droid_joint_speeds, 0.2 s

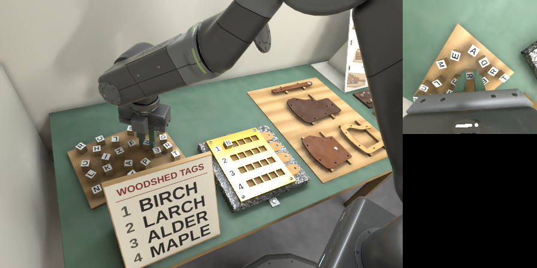R joints -16 57 70 0 53 78, 647 100 32, -1 0 -100, -89 -46 1, 17. Torso joints 481. Base. Camera 300 381 554, 37 -57 -74, -76 -64 10

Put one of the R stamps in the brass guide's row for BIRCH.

[0.00, -0.22, 0.01, 0.00, 0.22, 0.00, 1.00, 0.000, 0.000, 0.000, 0.00]
